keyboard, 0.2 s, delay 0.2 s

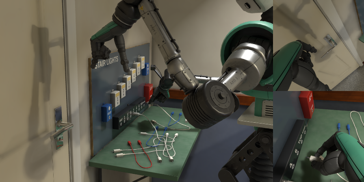R 84 458 1697, -58 80 14, 43 16 89, 2, tips 16 34 125, 16 57 126, 7 45 63, -10 42 56, -22 42 51. L -79 146 929, 0 100 0, 86 0 -50, 72, tips 15 12 123, 15 -106 124, 6 -44 74, -10 -40 66, -21 -39 60. Base. Camera 1389, 0 23 97, 100 -1 0

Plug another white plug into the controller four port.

R> a11 f19 w1 x2 L> x1
